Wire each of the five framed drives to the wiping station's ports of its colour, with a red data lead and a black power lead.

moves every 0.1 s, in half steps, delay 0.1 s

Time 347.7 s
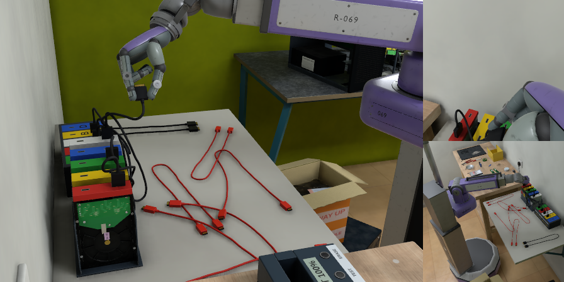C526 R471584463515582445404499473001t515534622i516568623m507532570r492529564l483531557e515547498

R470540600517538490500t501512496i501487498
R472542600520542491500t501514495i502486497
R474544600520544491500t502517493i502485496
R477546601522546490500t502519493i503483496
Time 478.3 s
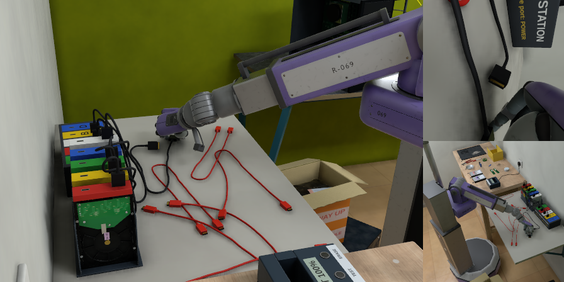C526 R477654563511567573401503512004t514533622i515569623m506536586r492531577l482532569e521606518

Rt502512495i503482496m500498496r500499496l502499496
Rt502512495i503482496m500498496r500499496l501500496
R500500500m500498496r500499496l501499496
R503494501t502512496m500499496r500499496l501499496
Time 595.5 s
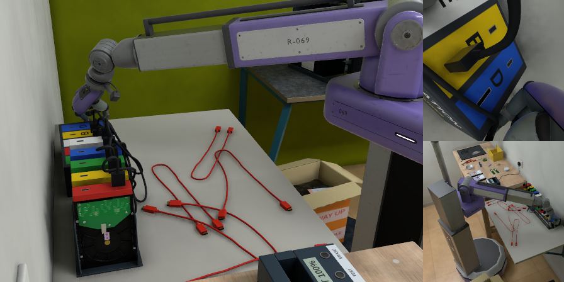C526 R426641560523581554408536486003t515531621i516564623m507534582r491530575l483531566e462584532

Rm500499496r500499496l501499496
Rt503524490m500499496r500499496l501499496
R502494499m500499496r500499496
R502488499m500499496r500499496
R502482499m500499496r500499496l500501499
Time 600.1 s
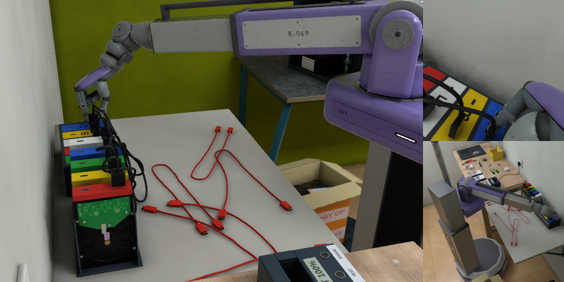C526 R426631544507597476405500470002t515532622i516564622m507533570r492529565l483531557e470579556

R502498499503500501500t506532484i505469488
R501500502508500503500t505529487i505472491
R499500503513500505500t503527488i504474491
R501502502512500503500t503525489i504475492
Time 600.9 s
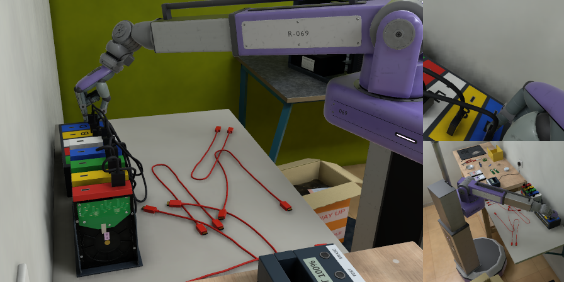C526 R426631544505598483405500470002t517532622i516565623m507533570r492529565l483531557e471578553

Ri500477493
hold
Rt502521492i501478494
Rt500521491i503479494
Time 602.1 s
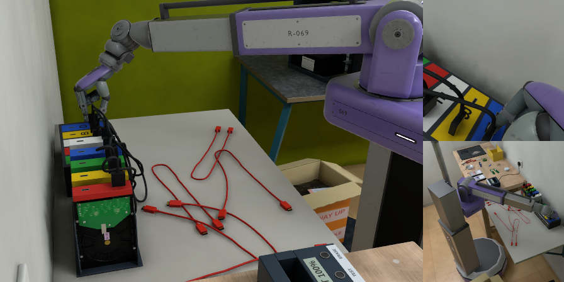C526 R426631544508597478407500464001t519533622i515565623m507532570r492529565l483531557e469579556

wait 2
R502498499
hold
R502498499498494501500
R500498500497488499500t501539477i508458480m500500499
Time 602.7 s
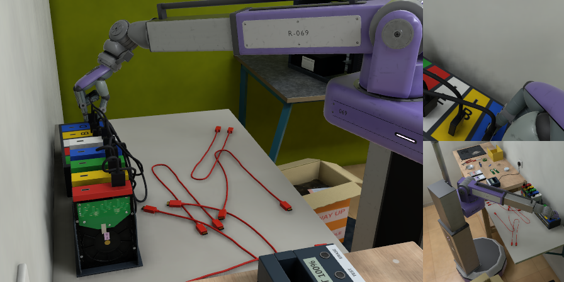C526 R426631544510596475407500463001t519533622i515565623m507532570r492529565l483531557e468579559

R500498500496486500500
R500498500494490501500
R502500499495494503500
R502502499
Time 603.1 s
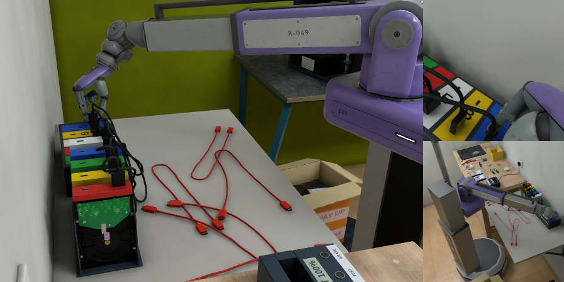C526 R426631544511596474410498456001t515533622i516565623m507533570r492529565l483531557e466580561

hold
R502502499
Rt509538478
R501504502
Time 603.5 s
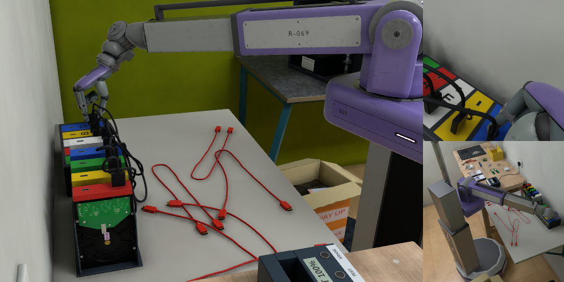C526 R426631544511596472411497455000t512533621i516565623m507533570r492529565l483531557e466581562

hold
hold
hold
R502500499t509537478i507459481
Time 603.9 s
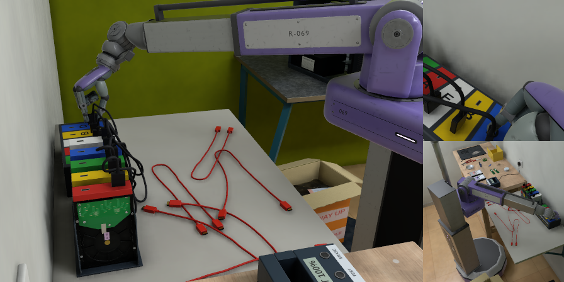C526 R426631544511596472411497455001t513533622i516565623m507533570r492529565l483531557e465581562

R502498499t509535480i507461483
R504496498500512500500t508534482i506463485
R504496498500524500500t507534482i506464485
R505496497500530500500t505533483i507465486
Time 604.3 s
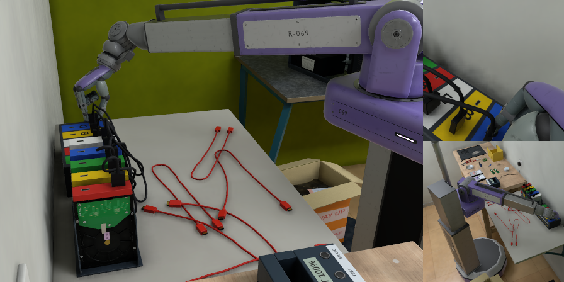C526 R426631544510595472409497459001t517532622i515565623m507532570r492529565l483531557e466581561

R505496497500530500500
R505496497500520500500t503532484i506466487
R503498496
hold
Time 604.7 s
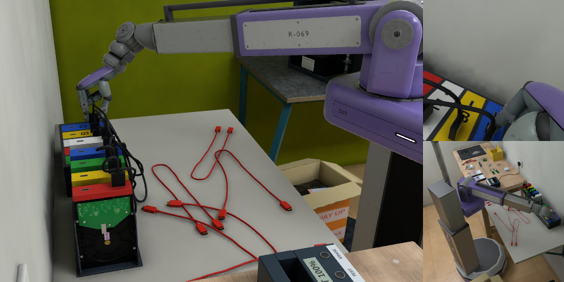C526 R427630544505595471403497475001t517532622i515565623m507532570r492529565l483531557e472580557

hold
hold
R498498501500492496500
R496498500500486491500
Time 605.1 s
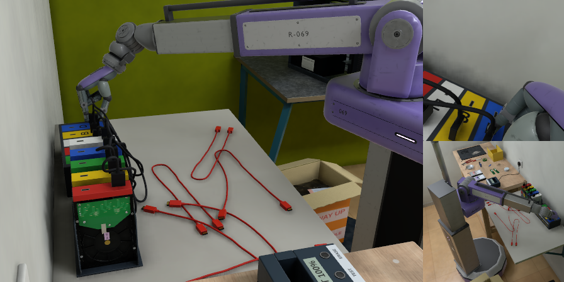C526 R427631544505595471403497474001t517532622i516565623m507532570r492529565l483531557e472580557

R494498501499482489500
R496500500498484490500
R497500499499490494500
R499502498
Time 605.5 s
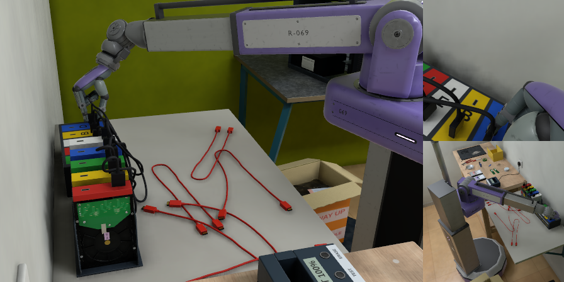C526 R426631544515595471407503464001t517532622i516565623m507532570r492529565l483531557e466579560

hold
hold
R502502499
R500502500
R500500500499494503500
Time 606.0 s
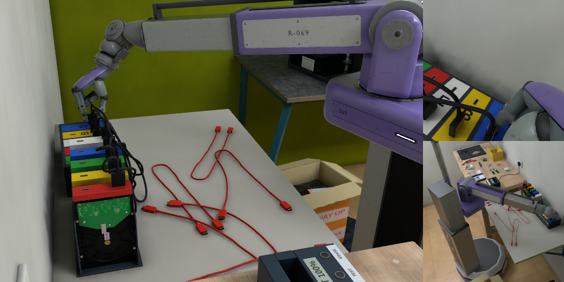C526 R426631544515595471407504463001t517532622i516565623m507532570r492529565l483531557e465580560

R502500499497492504500
R502500499497502504500
R502500499498516505500
R502502499498510505500
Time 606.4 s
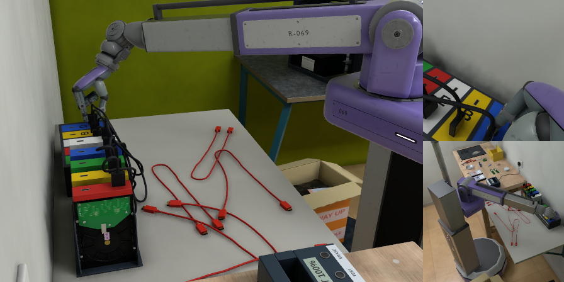C526 R426631544514594471408502461001t517532622i516565623m507532570r492529565l483531557e465580561

R502500499498498505500t503531484i506467487
R500500500497488504500
R502500499499486503500
R503500501500496500500
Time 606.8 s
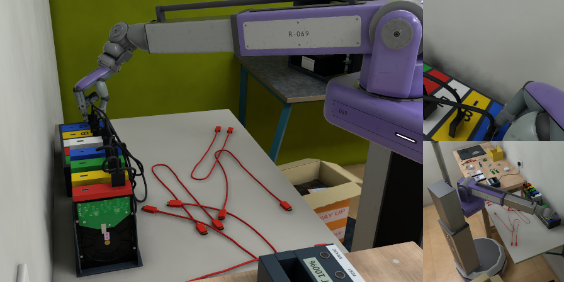C526 R426631544511594469407498463002t517532622i515565623m507532570r492529565l483531557e467581561

R502500499500506500500
hold
R502500499500504500500
hold
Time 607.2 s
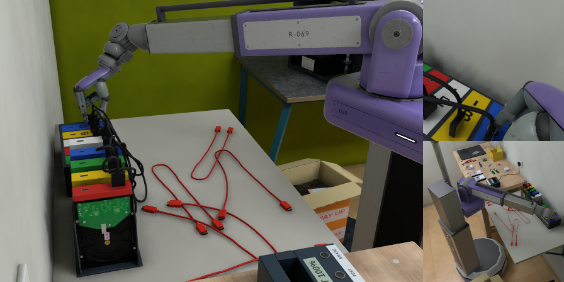C526 R426631544510594469407498463002t516532622i515565623m507532570r492529565l483531557e467581561

hold
Rt502530486i506469489
R501500502502500499500t501527488i505472491
R501500502507500501500t501525489i505474492
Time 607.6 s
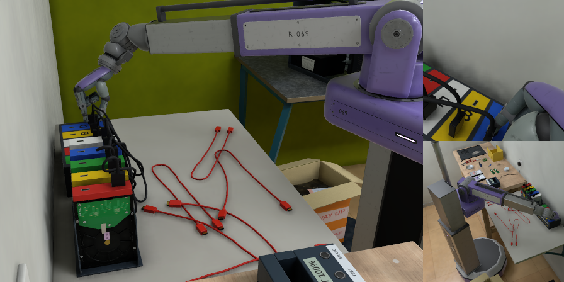C526 R426631544510594469407498463002t516532622i515565623m507532570r492529565l483531557e467581561

R501500502512500503500t501523490i504475492
R500498500516500506500t501522491i500477493
R499500498519500507500t506520492
R502500499520500506500t505519493i501477494
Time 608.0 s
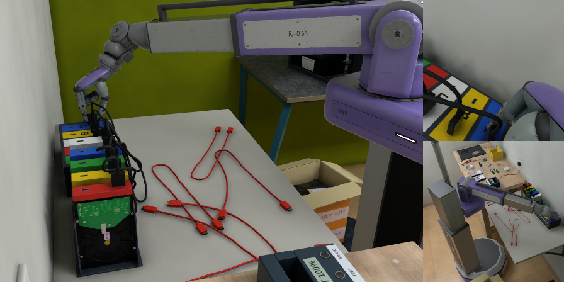C526 R426631545508597476407499463001t514533622i516566623m507532570r492529565l483531557e468580559

R502500499520500506500i503478494
R502500499519500507500
R502500499516500506500
Rt499520492
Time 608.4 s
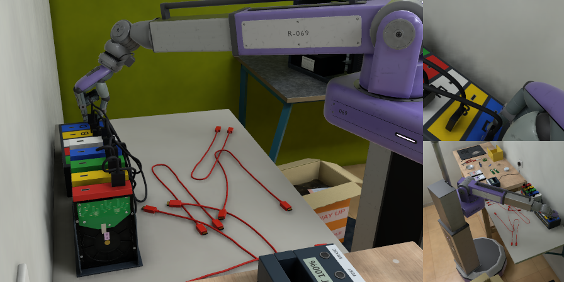C526 R426631545505599488407500463002t518532622i516565623m507532570r492529565l483531557e470578554

hold
hold
Rt501529486i505468488m500500502
Rt503540476i508456478
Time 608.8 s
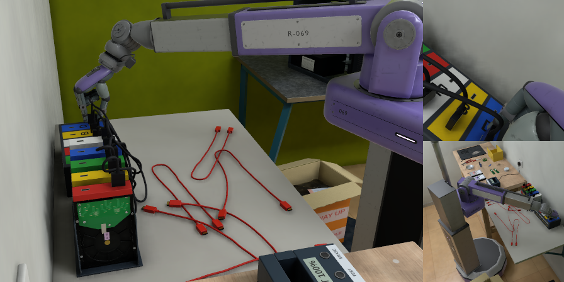C526 R426631545503600491407500464002t518532622i516565623m507532570r492529565l483531557e471578552

R502502499500496500500t503541475i508455478m500500501
R502502499500494500500i509456478m500500499
R501504497500492500500
R501504497500490500500
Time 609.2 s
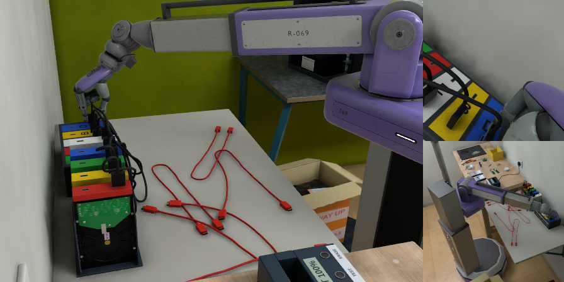C526 R426631545504600492408500461001t518533621i515565623m507532571r492529565l483531557e471578552

hold
R500506500
R500506500500504500500
R500506500500508500500
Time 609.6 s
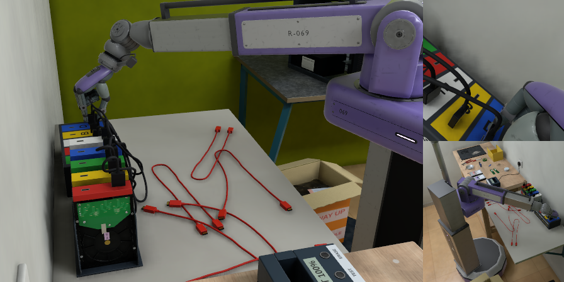C526 R426631545504600492409500458000t517534621i515566623m507533570r492529565l483531557e470578553

R502508499500512500500t502539476
R502508499500512500500
R500510500500508500500
R500510500
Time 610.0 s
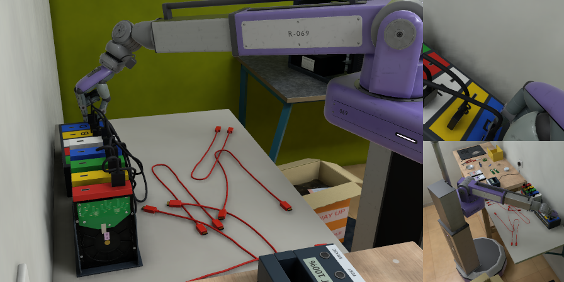C526 R426631545503600491406500465000t516534621i515566623m507533570r492529565l483531557e471578551

R500510500500494500500
R500510500500490500500
R498510501500490500500t504538478i509453477
R498510501500496500500
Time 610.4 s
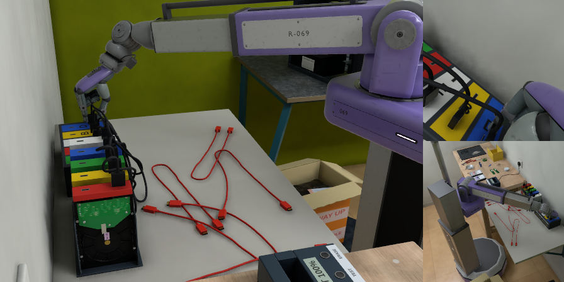C526 R426631545503600492408500462000t516534621i515567623m507533570r492529565l483531557e471578552

hold
hold
R500506500t503535480i508456480
R500502500t502534482i507458482
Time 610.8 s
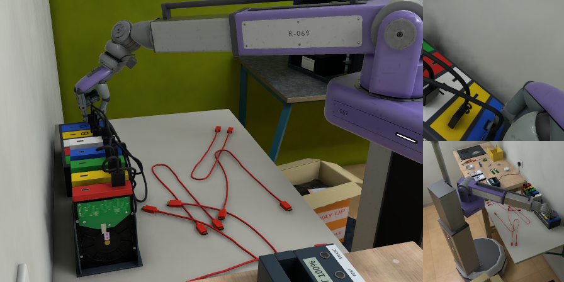C526 R426631545504600492408500461000t516534621i516566623m507533570r492529565l483531557e470578552

R500500500498500501500t502532483i507459483
R500498500496500500500t502532484i507460484
R501498502491500500500t502531484i506461484
R501498502487500500500i506463485
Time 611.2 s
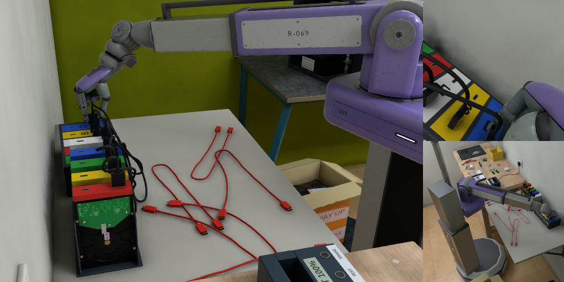C526 R426631545504599490408500461001t515533621i516566623m507532570r492529565l483531557e471578552

R501498502482498500500
R501498502484498499500t506532484
R500498500488500499500
Rt509531485i505465486
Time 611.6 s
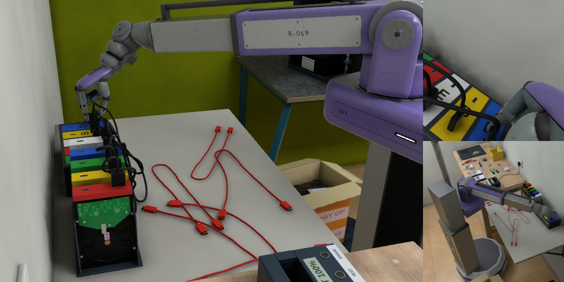C526 R426631545504598481408496460000t510533621i517565623m507532570r492529565l483531557e470579557

hold
hold
hold
R502498499
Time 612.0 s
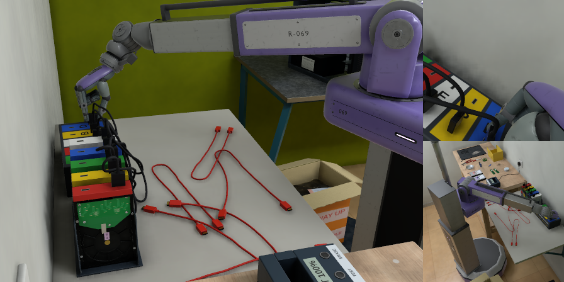C526 R426631545504598478408495461001t512533622i516565623m507532570r492529565l483531557e470580558

R502498499502502499500t508532484
R501496497502512495500
R501496493503524488500
R500498491505532482500t509532484
R501500493504532480500
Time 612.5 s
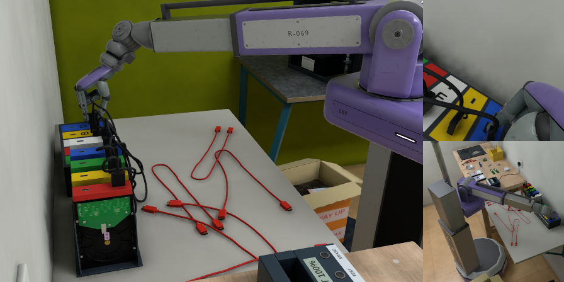C526 R426630544506598479405499468001t513533622i516565623m507532570r492529565l483531557e470579556

R500500496503520488500
hold
hold
hold
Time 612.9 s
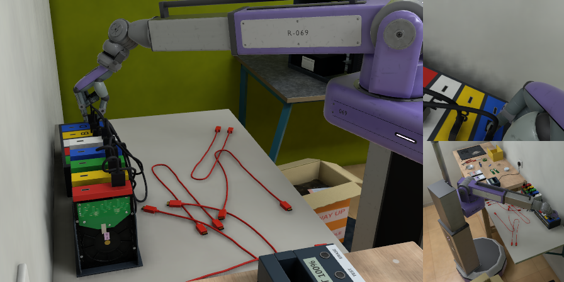C526 R426631543512597479402509482002t517532622i516565623m507532570r492529565l483531557e469577551

R501498502499490503500
R499498503498480505500
R498498505496474506500
R497498504496476506500
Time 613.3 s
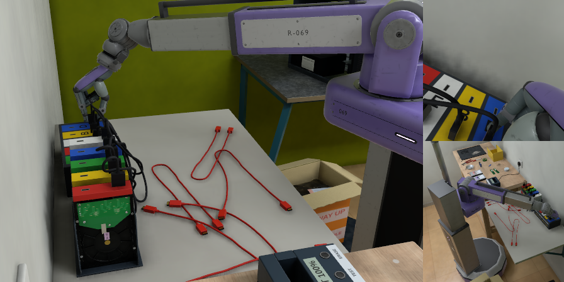C526 R426631544512597480403507476002t517532622i516565623m507532570r492529565l483531557e469577553

R499500503498484505500
R501502502499492503500
R502502499
Rt502532484
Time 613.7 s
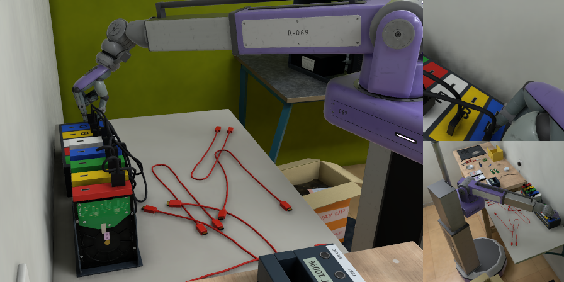C526 R426631544511597480406503465001t518532622i516565623m507532570r492529565l483531557e467578556

R502502499
R500502500
R500502500498494501500
R500502500497492504500
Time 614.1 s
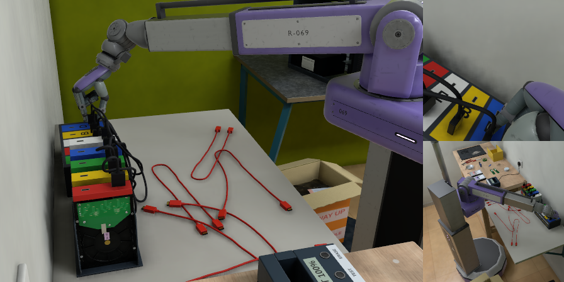C526 R426631544511597479407503465001t518532622i516565623m507532570r492529565l483531557e467579556

R502502499497504504500
R504500498498516505500
R504502498498510505500
R502502499497496504500t501532484
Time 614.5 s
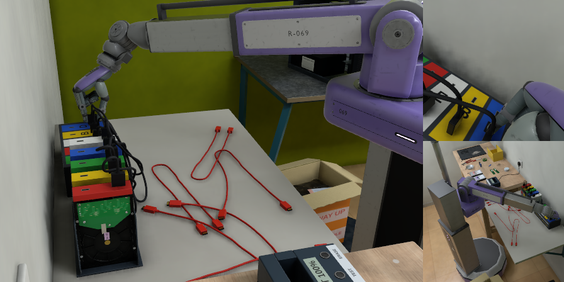C526 R426631544509597478407501465001t518532622i516565623m507532570r492529565l483531557e468579557

R500502500497488504500
R500502500499488503500
R502502499500496500500
R502502499501506497500
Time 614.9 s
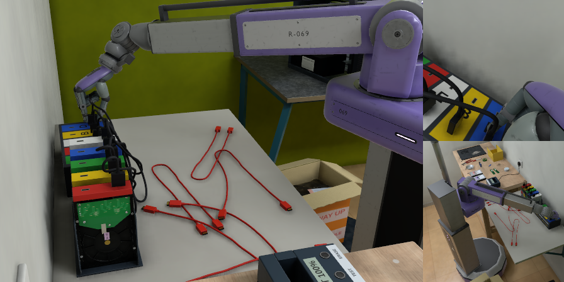C526 R426632545507597477407497462001t517532622i516565623m507532570r492529565l483531557e469580558

hold
hold
hold
hold
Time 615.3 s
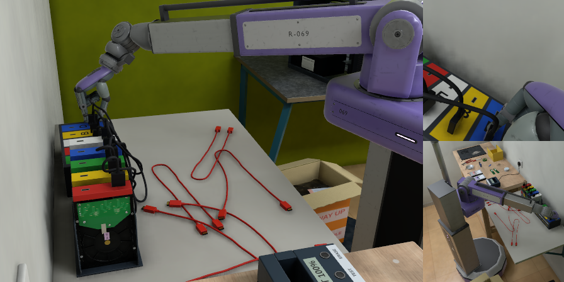C526 R426632545507597477406498465001t517532622i516565623m507532570r492529565l483531557e469580558

hold
hold
Rt503537480i507460482
Rt505542474i509454476
R501504497t505543473i509453475
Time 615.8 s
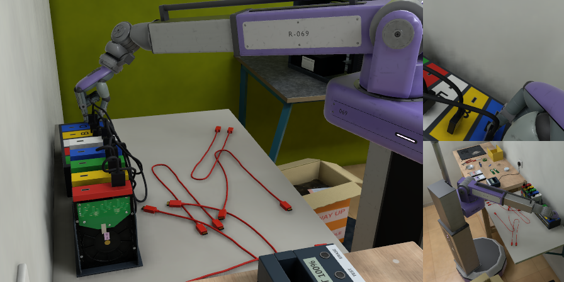C526 R426632545507597477406498465001t516533622i516565623m507532570r492529565l483531557e469580558

hold
R500506500500496500500
R500506500500494500500
R500506500500492500500
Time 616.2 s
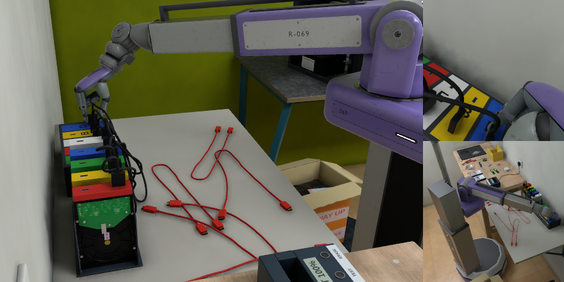C526 R426632545507597477407498463000t516534621i516566623m507532570r492529565l483531557e469580558

hold
R500508500502500499500
R500508500502506499500
R500510500502508499500t505541475i510451474
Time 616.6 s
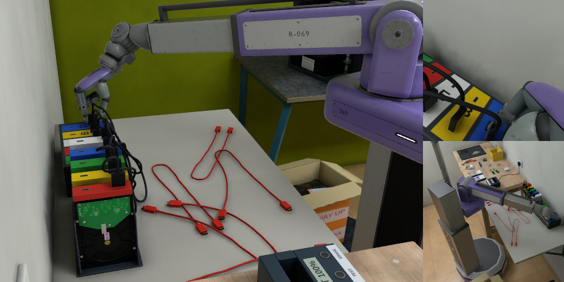C526 R426632545507597477408498462000t516534621i516566623m507532570r492529565l483531557e468581559

R499510498499508498500
R499510498499500498500
R499510498502494499500
R499510498502494499500
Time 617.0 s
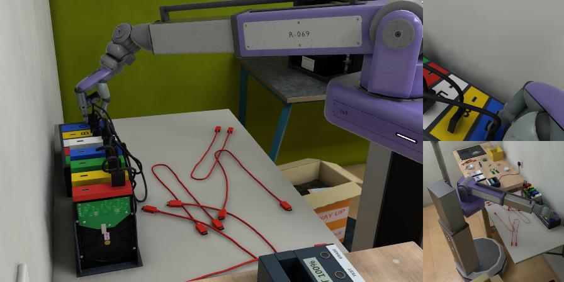C526 R426632545506597476407497464000t516534621i515566623m507532570r492529565l483531557e469581558

hold
hold
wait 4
Rt504541474i510450473
R499512498t505542473i511449471
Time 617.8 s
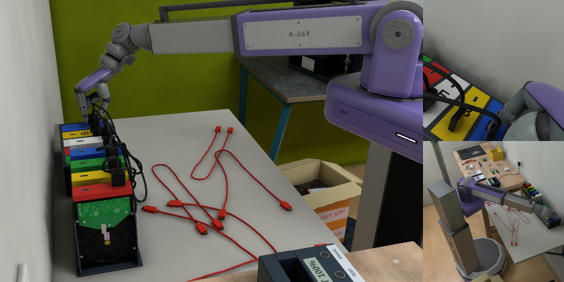C526 R426632545507597477407497462000t516534621i515566623m507532570r492529565l483531557e469581558

R500512500501496497500
R500512500501492497500
R497512499
R497512499501498497500
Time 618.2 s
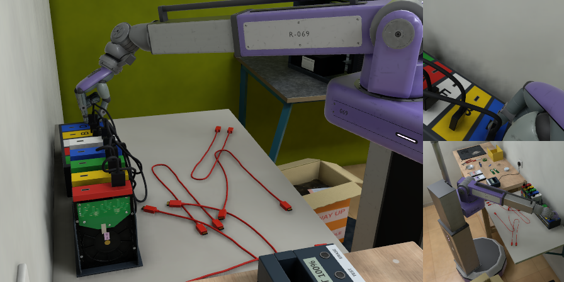C526 R426632545508597477409498460000t516535621i515567623m507532570r492529565l483531557e468581559

R499514498503506496500
R499514498503510496500
R499512498501512497500
hold
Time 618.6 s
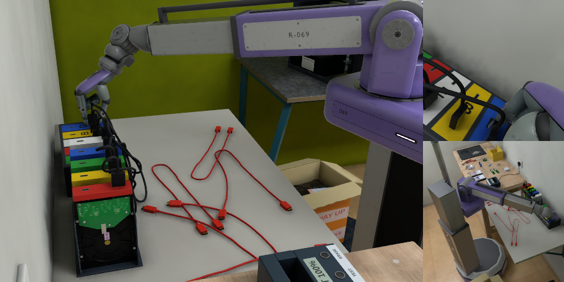C526 R426634545508597477407499463000t515535621i515567623m507532570r492529565l483531557e468582558

hold
R501506497502496499500
hold
Rt506540475i511447470
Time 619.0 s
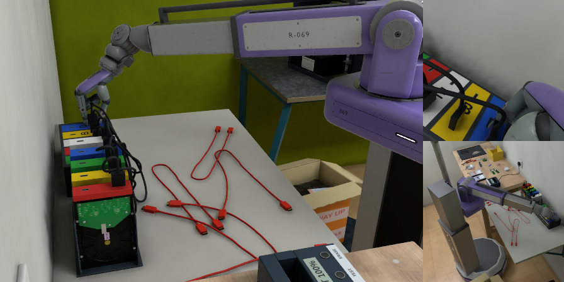C526 R426634545508597477407500464000t514535621i515567623m507532570r492529565l483531557e469582558

hold
hold
hold
R500506500
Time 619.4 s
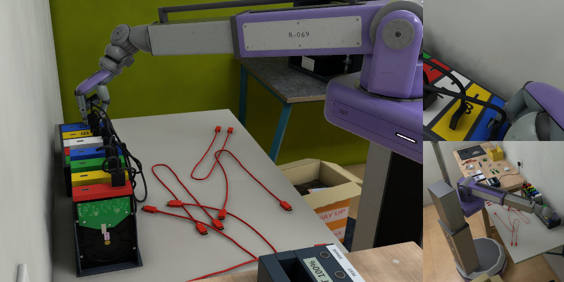C526 R426634545508597478407500464000t514535621i516567623m507532570r492529565l483531557e468582558

hold
hold
hold
hold
hold
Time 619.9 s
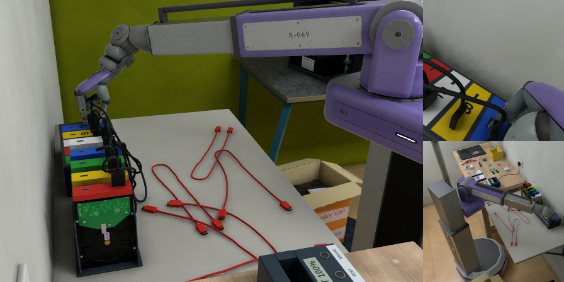C526 R426634545508597478407500464000t514535621i516567623m507532570r492529565l483531557e468582558

hold
hold
hold
hold
hold
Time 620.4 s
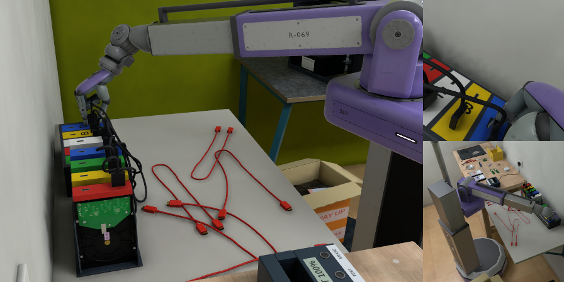C526 R426634545508597478407500464000t514535621i516567623m507532570r492529565l483531557e468582558

Rt508540475
hold
hold
hold
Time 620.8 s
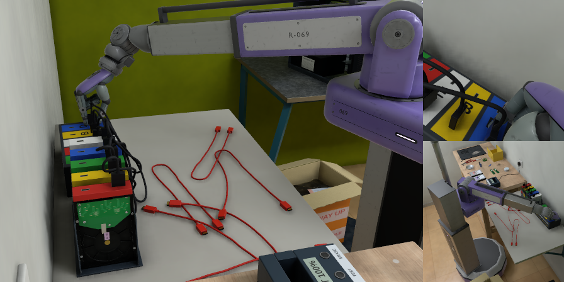C526 R426634545508597478407500464000t514535621i516567623m507532570r492529565l483531557e468582558

hold
hold
hold
hold
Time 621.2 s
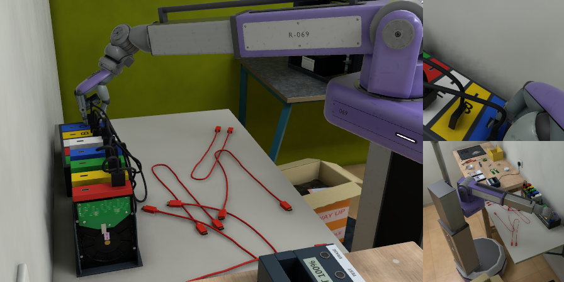C526 R426634545508597478407500464000t515535621i516567623m507532570r492529565l483531557e468582558

hold
hold
hold
hold
hold
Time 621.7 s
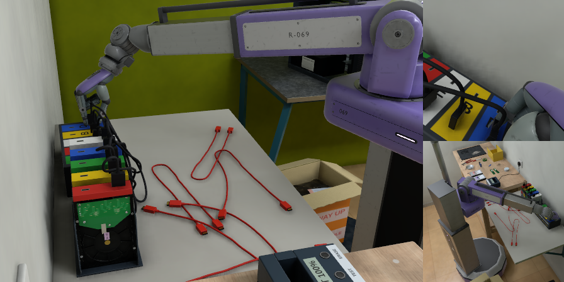C526 R426634545508597478407500464000t515535621i516567623m507532570r492529565l483531557e468582558

hold
hold
Rt507539476i511447470
hold
hold
